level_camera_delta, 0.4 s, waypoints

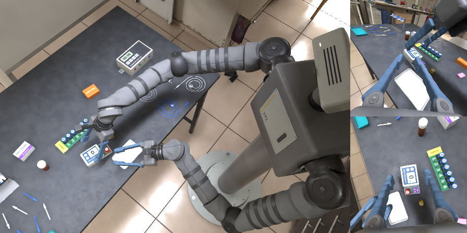R -264 1087 370, -39 87 -31, -62 0 78, 90. L -154 1092 339, -95 30 -3, -5 -6 100, 33. Camera 1981, 7 90 44, 100 -7 0

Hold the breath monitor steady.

R500500500500500500500 L508511541494485492500
